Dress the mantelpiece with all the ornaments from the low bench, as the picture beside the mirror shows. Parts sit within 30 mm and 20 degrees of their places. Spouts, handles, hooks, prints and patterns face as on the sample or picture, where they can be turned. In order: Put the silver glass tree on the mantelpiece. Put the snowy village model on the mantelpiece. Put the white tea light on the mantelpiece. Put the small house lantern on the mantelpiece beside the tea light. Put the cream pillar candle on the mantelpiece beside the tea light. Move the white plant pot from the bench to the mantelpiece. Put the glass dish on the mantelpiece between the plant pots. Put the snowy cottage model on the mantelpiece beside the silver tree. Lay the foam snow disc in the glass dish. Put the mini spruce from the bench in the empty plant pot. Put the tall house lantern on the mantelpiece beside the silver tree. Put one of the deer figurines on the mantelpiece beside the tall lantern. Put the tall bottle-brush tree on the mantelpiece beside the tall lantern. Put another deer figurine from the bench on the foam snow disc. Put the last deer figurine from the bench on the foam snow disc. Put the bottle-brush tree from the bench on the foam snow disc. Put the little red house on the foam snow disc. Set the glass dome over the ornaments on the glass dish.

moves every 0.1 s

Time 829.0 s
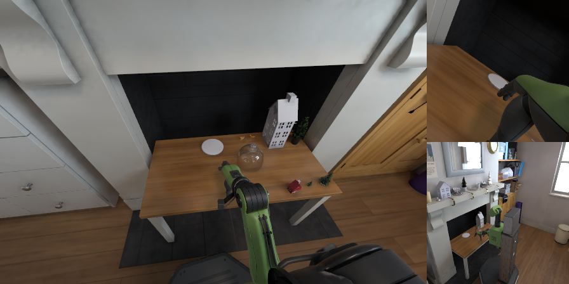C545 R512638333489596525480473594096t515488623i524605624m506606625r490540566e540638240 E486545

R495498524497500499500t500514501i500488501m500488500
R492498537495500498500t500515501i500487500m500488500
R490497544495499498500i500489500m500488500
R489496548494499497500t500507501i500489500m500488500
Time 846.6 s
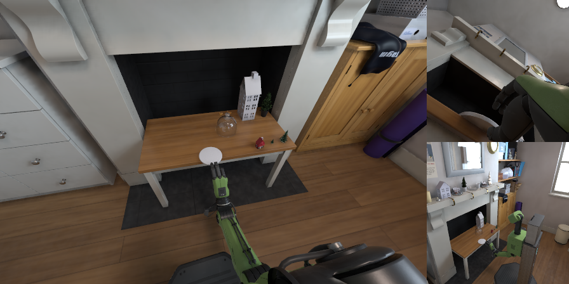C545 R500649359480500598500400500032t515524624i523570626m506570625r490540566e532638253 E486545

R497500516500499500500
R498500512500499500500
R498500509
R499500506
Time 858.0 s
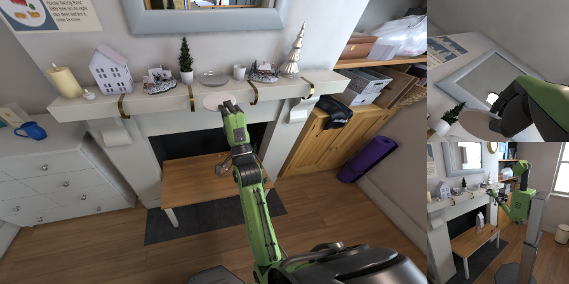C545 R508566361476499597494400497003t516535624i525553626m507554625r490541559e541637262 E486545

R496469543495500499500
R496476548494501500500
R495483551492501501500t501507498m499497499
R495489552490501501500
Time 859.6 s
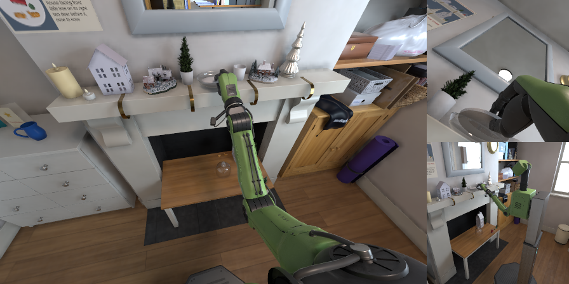C545 R505563402478523595494403523003t516535624i525553626m506554625r490541559e536621297 E486545

Rt499500500i500499500m500500501
R500500500t500498500i500501500m500502500
Rt500497500i500503500m500503500
Rt501497500i500504500m500504500
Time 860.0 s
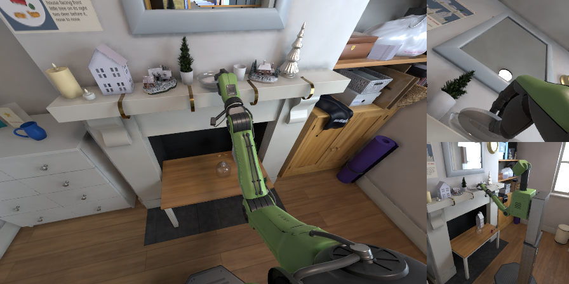C545 R505563402478523595494403523008t515533625i525556626m506557625r490541559e536621297 E486545

Rt500494500i500510500m500508500r500500502
Rt500496500r500499504
Rt500499500i499506500r500499505
Rt500501500r500499505
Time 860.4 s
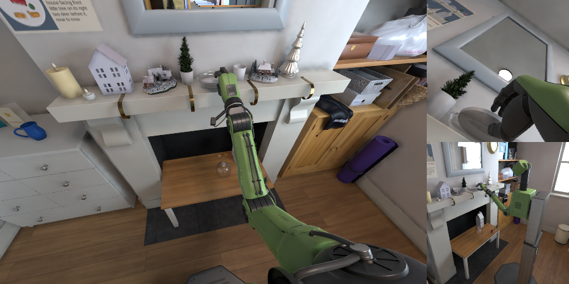C545 R505563402478523595494403523020t515529625i524565626m506564625r490540563e536621297 E486545

hold
R500500497498500500500t499500500m500501500
R501501490494500499500
R503500485492501498500t500499500m500501500
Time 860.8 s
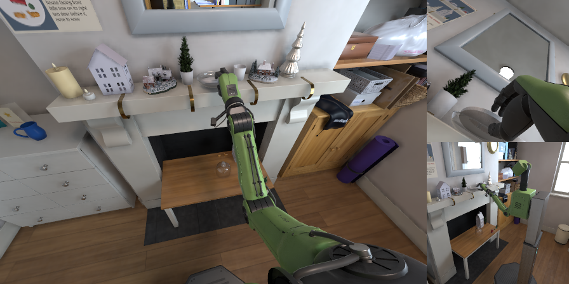C545 R506563399478529593494404528020t515529625i524565626m506565625r490540566e536621296 E486545

R503500484492501498500
R503502487492501498500t500498500i500502500m500502500
R502503491491501498500
R501504494491501498500t500496500i500504500m500504500
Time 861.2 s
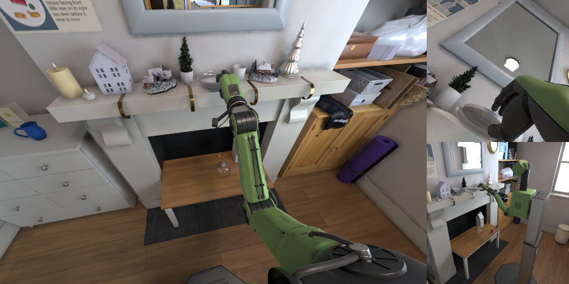C545 R507564394480541589491409540024t515527625i524566626m506567625r490540566e537622296 E486545

R500504496490501498500
R499504499490501498500t500496500i500504500m500504500
R499503502491501498500
R499503504492501498500t500496500i500504500m500504500
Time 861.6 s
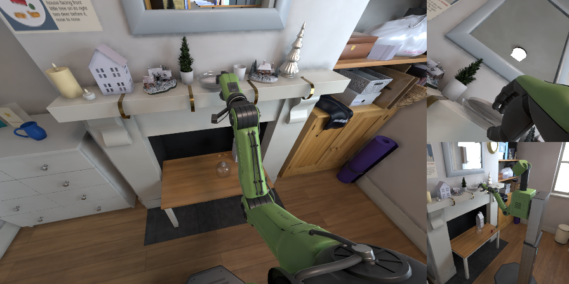C545 R507567394483554582489416553033t515523625i524571626m506571625r490540566e535619299 E486545

R498502505492501498500
R498502505492500499500t500495500i500504500m500504500
R498502505494500499500
R498502505494500499500t500495500i500504500m500504500
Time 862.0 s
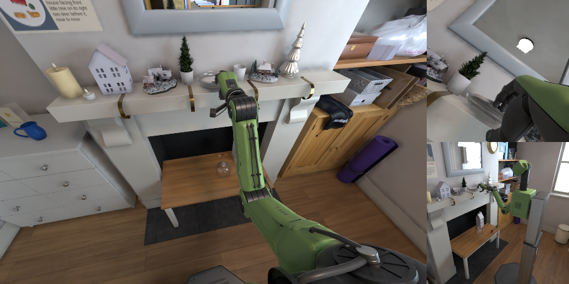C545 R506568396485563576488422562042t515518625i524575626m506575625r490540566e533616303 E486545

R499502506494500499500
R499502506495500499500t500496500i500504500m500504500
R499503505496500499500
R498503505496500499500t501496500i500504500m500504500
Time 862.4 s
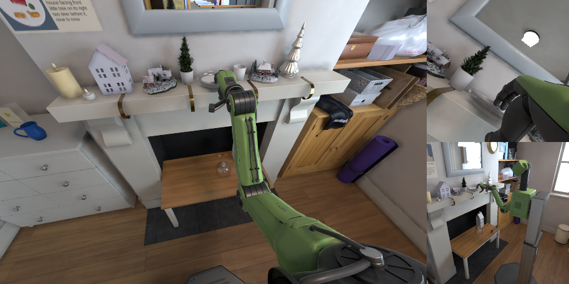C545 R506570398486569571487427567050t514514625i524579626m506580625r490540566e532613306 E486545

R498502505497500499500
R499501505498500499500t500496500i500504500m500504500
R499502506499500500500
R499503507t500496500i500504500m500504500
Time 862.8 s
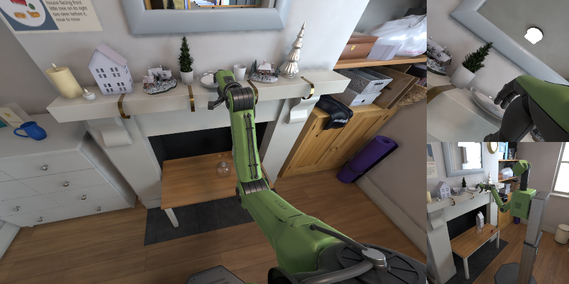C545 R505571401486571569487429569059t515510625i524584626m506584625r490540566e531611307 E486545

R498503506
R499505504
R499507503
R499507502
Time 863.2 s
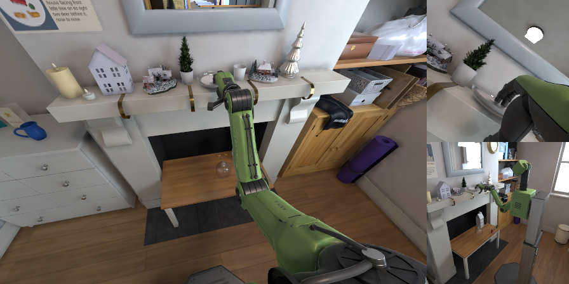C545 R505573402486571569486429569063t515508625i524586626m506586625r490540566e531611307 E486545

R499504502
R499501503
R499500504
R499500504i500500499
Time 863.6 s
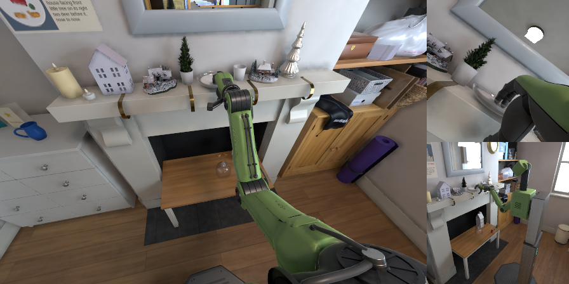C545 R505573404486571570486429569064t515508625i524586626m506586625r490540566e531611307 E486545

R499500503
R500498501
R500493500
R500490498
